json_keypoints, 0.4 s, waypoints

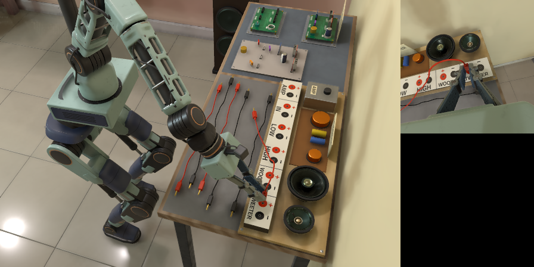R 614 -307 938, 64 -5 -77, -7 -100 1, 11. Base. Camera 630 -831 1801, -19 61 -77, 97 24 -5
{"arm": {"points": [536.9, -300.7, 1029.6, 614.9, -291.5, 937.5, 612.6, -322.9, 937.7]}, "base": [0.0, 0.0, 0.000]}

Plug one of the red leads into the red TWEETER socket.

{"arm": {"points": [536.8, -300.7, 1017.5, 614.5, -297.2, 925.5, 613.0, -317.2, 925.7]}, "base": [0.1, -0.1, 0.000]}
